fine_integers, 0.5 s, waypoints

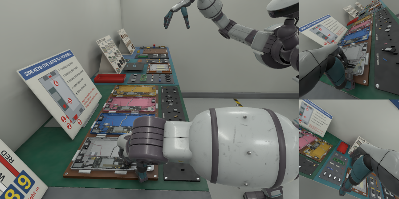R 648 -418 360, 0 0 -100, 100 0 0, 119, tips 21 -14 152, 30 130 154, 6 130 155. L 792 506 4, 6 -14 -99, -61 78 -15, 26, tips 23 -26 133, 25 -90 135, 9 -54 93. Base. Camera 693 970 444, 9 -91 -41, -100 -10 -1
64844,-41819,35973,-22215,-22208,7,11900,2129,-1357,15191,2995,12958,15361,573,13025,15452,79213,50648,356,-10095,29566,-2423,2592,2323,-2594,13307,2477,-9050,13529,859,-5402,9304,0,0,0

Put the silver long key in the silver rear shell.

64911,-41848,35944,-22213,-22209,15,11900,2125,-1353,15192,2996,12954,15362,572,13023,15453,77820,50510,156,-9981,29584,-2569,2666,2521,-2498,13305,2470,-9056,13550,826,-5415,9347,-2,10,1
